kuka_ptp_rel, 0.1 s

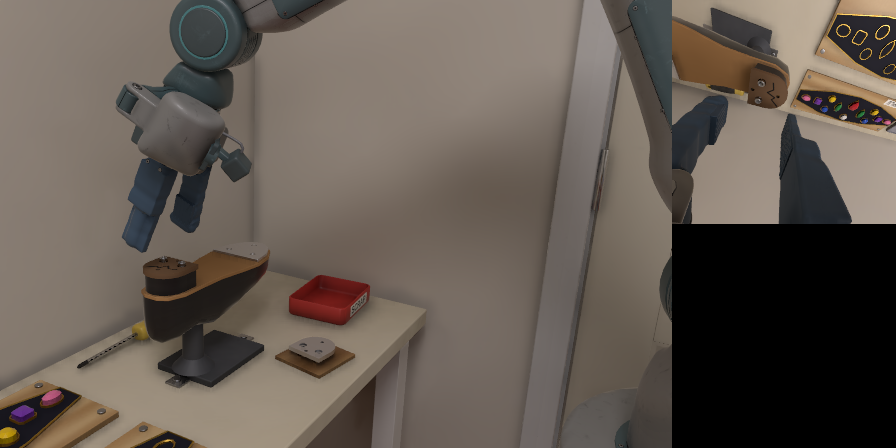R joints -21 20 98 -3 38 16, 616 220 206, 38 12 -92, -14 99 7, 66. Torso joints 82. Camera 50 686 438, 52 -80 -28, -83 -55 4

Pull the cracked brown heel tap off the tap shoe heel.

PTP_REL {A1 -0.17, A2 -0.02, A3 0.49, A4 -0.63, A5 -0.73, A6 1.07}
